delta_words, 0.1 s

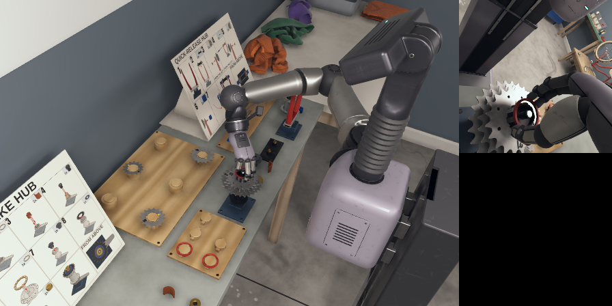R 124 852 909, 0 100 0, 36 0 -93, 36, tips 13 15 105, 20 63 105, 5 64 105, -8 36 47. Base. Camera 1816, 7 66 75, 99 -10 0

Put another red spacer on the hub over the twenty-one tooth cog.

R right 1 down 2 near 1 close 15t500509499i500496499m500495499r500500500 B500500500
